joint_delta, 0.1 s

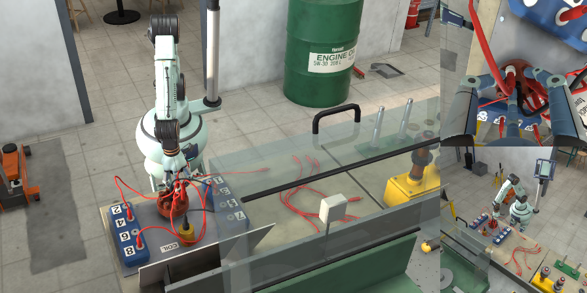R joints 19 15 126 11 32 -21, 349 -109 132, 1 5 -100, 99 -11 1, 36, tips 0 -24 147, 26 14 148, -22 10 147. Torso joints 282. Base. Camera 1617 -423 1280, -74 29 -60, 38 92 -3

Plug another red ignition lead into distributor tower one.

R479496506438488564496t500499500i495498498m501502500 B500500500
